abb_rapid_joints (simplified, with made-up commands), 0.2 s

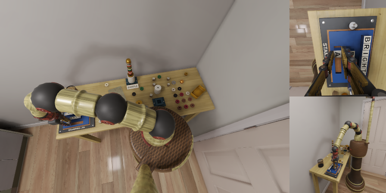R joints -29 60 15 67 -1 38 160, 655 341 80, -1 -1 -100, 76 -65 0, 21. Torso joints 547. Camera 20 149 1070, 26 -35 -90, -79 -62 1
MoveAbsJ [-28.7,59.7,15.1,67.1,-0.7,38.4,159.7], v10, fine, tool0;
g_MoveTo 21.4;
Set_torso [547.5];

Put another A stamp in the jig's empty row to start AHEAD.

MoveAbsJ [-28.8,60.8,15.2,66.3,-0.7,37.8,159.8], v60, fine, tool0;
g_MoveTo 13.4;
